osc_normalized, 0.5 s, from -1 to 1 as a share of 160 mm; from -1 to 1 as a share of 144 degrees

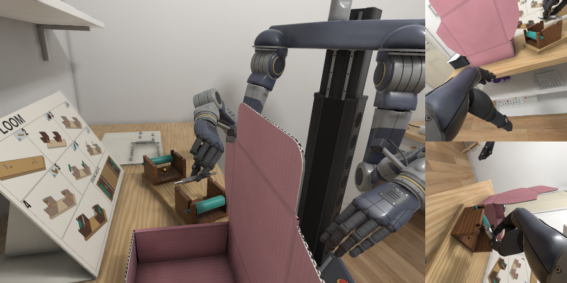R 565 -50 102, 64 5 -77, 21 95 24, 1, tips 15 36 125, 16 59 125, 7 45 64, -10 42 56, -22 41 52. L 442 258 48, 18 -31 -93, -95 20 -25, 96, tips 15 12 123, 21 -106 124, 4 -106 125, -13 -107 122, -28 -104 102. Base. Camera 926 368 391, -66 -67 -34, -72 69 3

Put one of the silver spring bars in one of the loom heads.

[0.003, 0.029, -0.007, 0.001, 0.000, 0.003, 0.99, 0.000, 0.000, 0.000, 0.000, 0.000, 0.000, 0.000, 0.000, 0.000, 0.000, 0.000, 0.000, 0.000, 0.000, 0.000, 0.000, 0.000, 0.000, 0.000, 0.000, 0.000, -1.00, 0.000, 0.000, 0.000, 0.000, 0.000, 0.000, 0.000, 0.000, 0.000, 0.000, 0.000, 0.000, 0.000, 0.000, 0.000, 0.000, 0.000, 0.000]
